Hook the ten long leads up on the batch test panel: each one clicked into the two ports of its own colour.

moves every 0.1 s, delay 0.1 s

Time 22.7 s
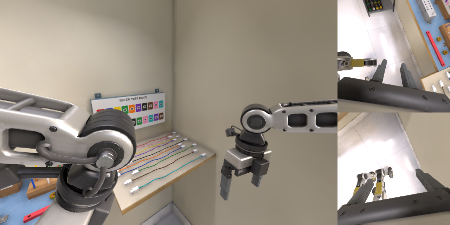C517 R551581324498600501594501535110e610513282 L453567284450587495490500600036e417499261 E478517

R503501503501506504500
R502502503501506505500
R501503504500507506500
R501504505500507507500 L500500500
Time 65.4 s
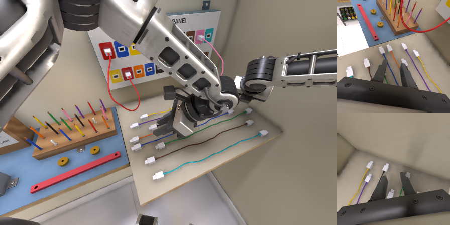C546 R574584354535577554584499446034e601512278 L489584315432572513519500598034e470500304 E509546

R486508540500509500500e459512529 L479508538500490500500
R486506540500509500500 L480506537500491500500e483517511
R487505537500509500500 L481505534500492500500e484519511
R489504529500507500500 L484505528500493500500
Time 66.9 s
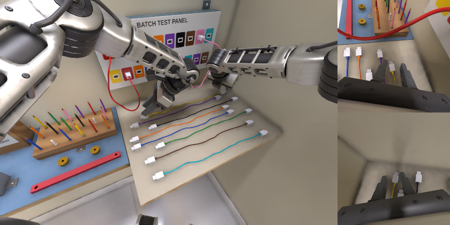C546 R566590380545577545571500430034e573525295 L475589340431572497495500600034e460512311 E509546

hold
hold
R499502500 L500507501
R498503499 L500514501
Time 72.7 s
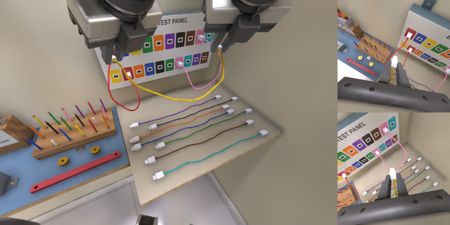C546 R527529332501578563600499499015e592484267 L467529320455575548575503566015e421476287 E509546

R470498510500490500500e483499512 L468505527503514500500
R471500511500490500500e483500511 L473513525503513500500
R472501511500491501500 L478521522503510500500
R474502511499491501500 L486529518502507500500e482520500
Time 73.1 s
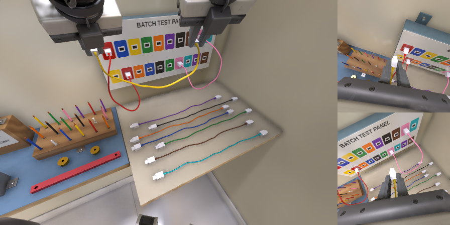C546 R514528337492578562599499514015e584484273 L454531332466572560587501549015e402486284 E509546

R476502511499491500500 L494535514e493515506
R478503510500491500500 L502537511e503511513
R480503510500492501500 L508536510e511508518
R482502509500493501500 L514531509
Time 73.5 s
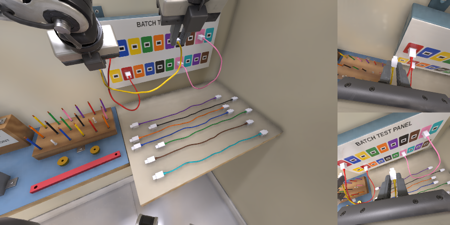C546 R504529341484579559596499527015e578486278 L451545339470571563590500543015e398493287 E509546

R484502507500494500500 L517527508
R488501506500495500500 L514520507
R491501504 L510513505
R495500502500499500500 L505506502
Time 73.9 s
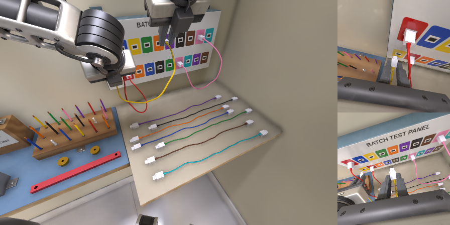C546 R497530345478579557593500536015e574489282 L456557342469571563590501543015e406496295 E509546

R498500501500499500500 L502502500
R500500500
hold
hold
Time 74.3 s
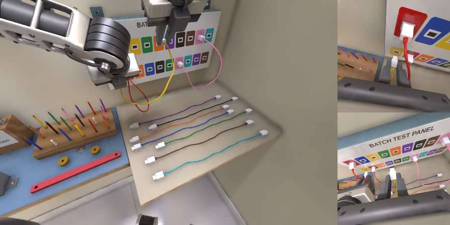C546 R496530345477579557593500537015e573489282 L458559343470571563590500543015e407496296 E509546

hold
hold
L499499500
hold
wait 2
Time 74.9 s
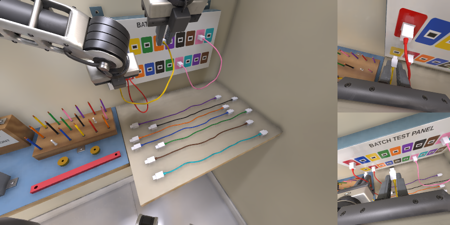C546 R496530345477579557593500537015e573489282 L458559343470571563590500543015e407496296 E509546

hold
hold
L498500504500499500500
L496500508500498500500
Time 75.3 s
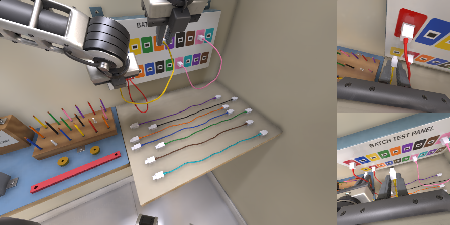C546 R496530345477579557593500537015e573489282 L458559343470571563590500543015e407496296 E509546

L496501509
L496500509
L495500510
L494500512
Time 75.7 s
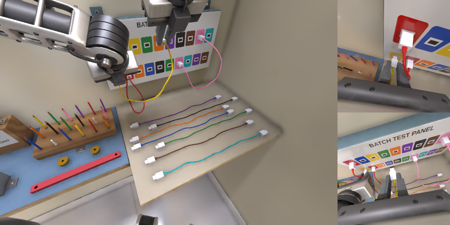C546 R496530345477579557593500537015e573489282 L456559346469572562590500544015e407497296 E509546

L492500515
L491500517
L491500517
hold
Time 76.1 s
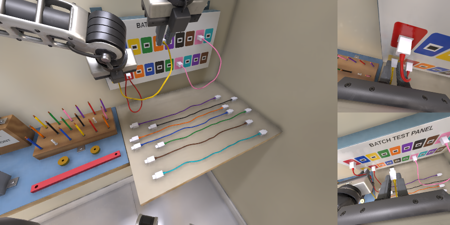C546 R496529345477579557593500537015e573490283 L455559349470573561590501543015e405498297 E509546

hold
L493500512
L496500506
L499500499
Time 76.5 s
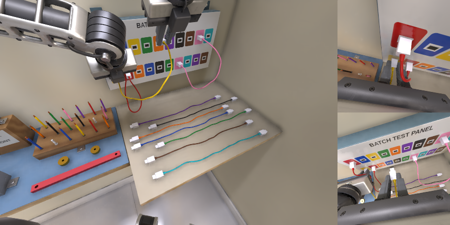C546 R496529345477579557593500537015e573490283 L455559349470573561590501543014e405498296 E509546

L499500498
hold
hold
L499500499500499500511
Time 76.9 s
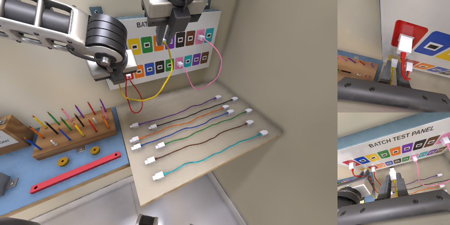C546 R496530345477579557593500537015e573489282 L456559348469571563590500544014e406498296 E509546

hold
hold
hold
R500500501 L501499499
